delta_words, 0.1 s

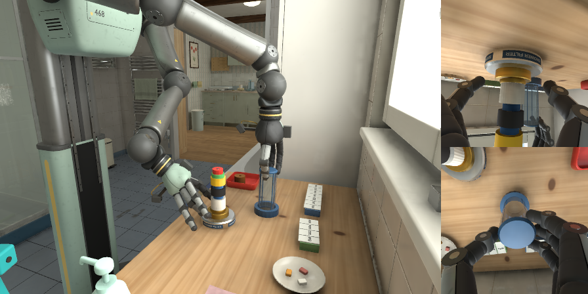R 133 257 709, 0 100 0, 37 0 93, 45, tips 0 -29 144, 23 24 145, 0 34 147, -23 24 145. L -35 337 666, 74 67 -6, 7 0 100, 83, tips 0 51 145, 23 -103 129, 0 -50 146, -23 -102 129. Base. Camera 385, 0 25 97, 100 0 0

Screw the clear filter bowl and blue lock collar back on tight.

R up 10 close 15t500529489i500487496m500474493r500486496 L right 0 open 1t500501500i500500500m500500500r500500500 B500500500
